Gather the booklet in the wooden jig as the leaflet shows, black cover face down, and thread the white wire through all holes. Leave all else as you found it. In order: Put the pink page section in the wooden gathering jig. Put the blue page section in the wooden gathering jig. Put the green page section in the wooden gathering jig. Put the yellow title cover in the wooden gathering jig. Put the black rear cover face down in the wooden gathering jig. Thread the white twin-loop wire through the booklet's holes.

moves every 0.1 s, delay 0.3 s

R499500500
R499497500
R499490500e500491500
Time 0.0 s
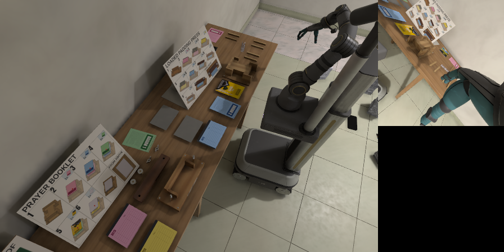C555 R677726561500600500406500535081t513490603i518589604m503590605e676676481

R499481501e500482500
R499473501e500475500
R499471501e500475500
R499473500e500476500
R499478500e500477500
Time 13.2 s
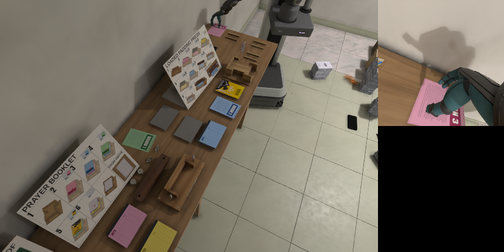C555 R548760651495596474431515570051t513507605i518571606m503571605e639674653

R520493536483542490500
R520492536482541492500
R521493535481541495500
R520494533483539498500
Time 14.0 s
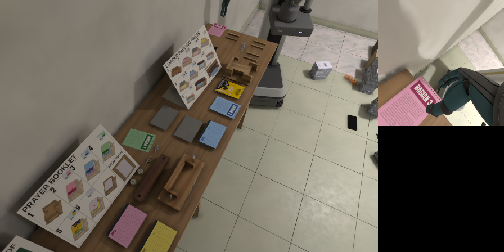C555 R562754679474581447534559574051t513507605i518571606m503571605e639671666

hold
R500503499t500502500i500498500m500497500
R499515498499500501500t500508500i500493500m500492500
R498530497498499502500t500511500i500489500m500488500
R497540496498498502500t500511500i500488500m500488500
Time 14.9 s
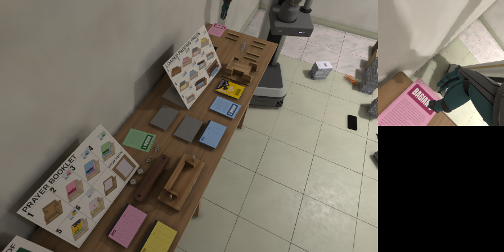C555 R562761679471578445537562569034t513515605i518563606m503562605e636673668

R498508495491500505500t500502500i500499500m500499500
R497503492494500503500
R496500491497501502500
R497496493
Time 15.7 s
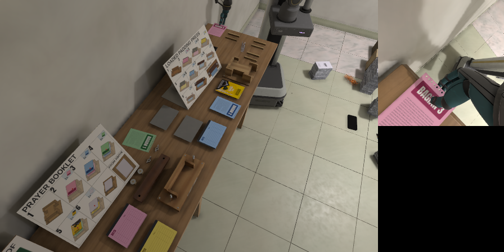C555 R560773675465565432530576558019t513524605i518555606m503555605e632676673

R497471493507500497500
R495470490507500496500
R494468488507500496500e506495491
R493469486507500496500
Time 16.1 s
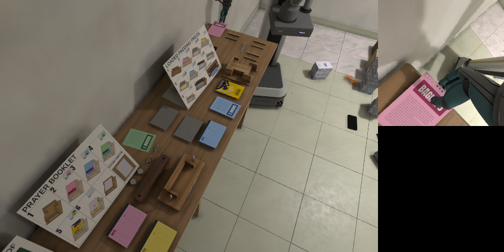C555 R560767674466568435531574560019t513524605i518555606m503555606e635674671

R492469483507499496500
R491472481508500496500
R490474480508500496500
R489477478507500497500
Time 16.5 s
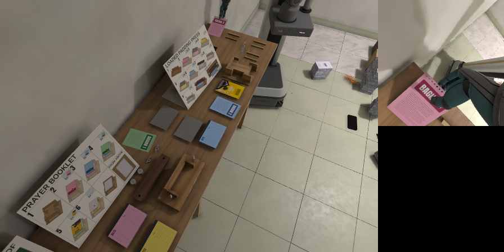C555 R558757671469574440534567566019t513524605i518555606m503555606e637672667

R489480478506500497500
R492487484504500498500
hold
hold
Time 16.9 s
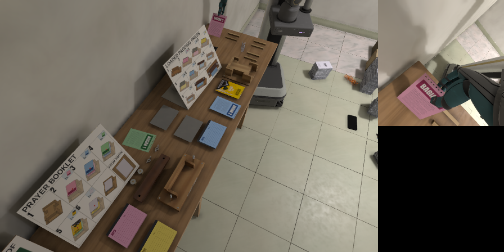C555 R554746663473582449537558573019t513524605i518555606m503555606e636674663

hold
R500502498500500500500t500504500i500496500m500497500
R499505497t500506500i500493500m500494500
R499506496t500506500
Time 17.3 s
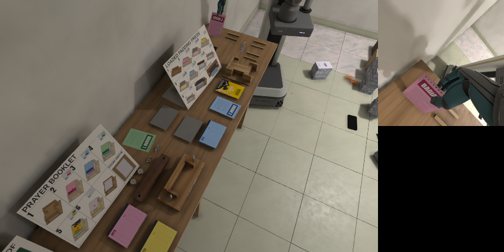C555 R552743660475584452538554575019t513524605i518555606m503555606e634677661

R499505496t500506500i500493500m500494500
Rt500506500i500493500m500494500
Rt500506499i500493499m500494499
Rt500503499i500496499m501498499
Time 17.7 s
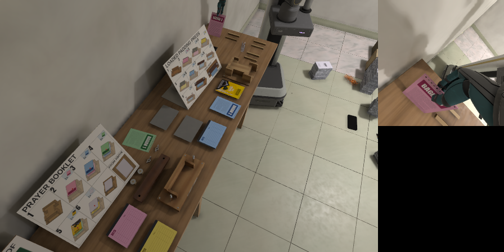C555 R552744659475584452538554575008t513529605i518549606m503550606e634677660

R500496499t500507498i500494498m501498499
R501476497t501511496i499493497m500498499
R503455493499499501500t501512495i499492496m500497498
R510443481498496501500t501512496i499492497m500496498
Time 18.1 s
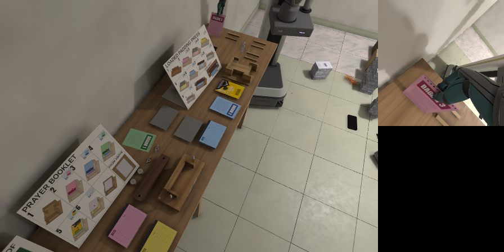C555 R552745658475584452538554575000t513533605i518544606m503545605e633678660

R516447467497494502500
R522466454497493502500
R526487446497492502500t502511496
R528500442497492501500
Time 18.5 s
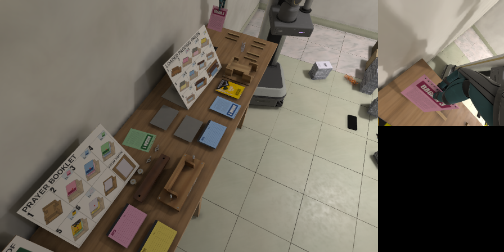C555 R554729654475583450536556575000t512534604i518544606m503545605e636675660

R528503441497492501500
R528503441496493501500
R528503442496493501500
R528503441496493501500
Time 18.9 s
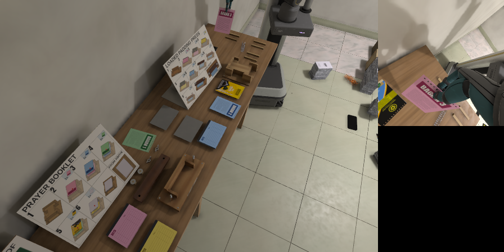C555 R562724637478581445528559576000t513534605i518544606m503545605e645668656

R528503442496493501500
R529504441496492501500
R528504442496492501500
R528504442496493501500
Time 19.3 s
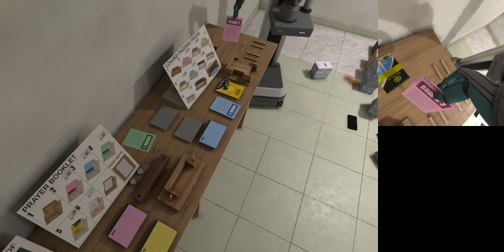C555 R575725612482577439519564575000t513534605i518544606m503545605e652665652

R528503441496493501500
R528503441496493501500
R526504445496493501500e500509484
R517503463497495501500
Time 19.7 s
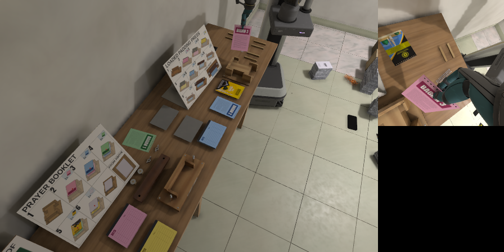C555 R586726591487574434511567573000t513534605i518544606m503545605e655666647

R508501483
hold
hold
hold
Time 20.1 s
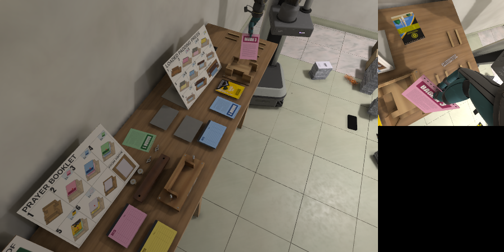C555 R594728574492571430505570571000t513534605i518544606m503545605e656669641

hold
hold
R499500501
hold
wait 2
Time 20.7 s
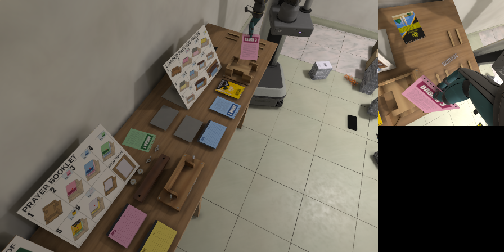C555 R595728573492571430504571571000t513534605i518544606m503545605e656669641

R500500500
B501501499
B503504496
B505508492
B507512488
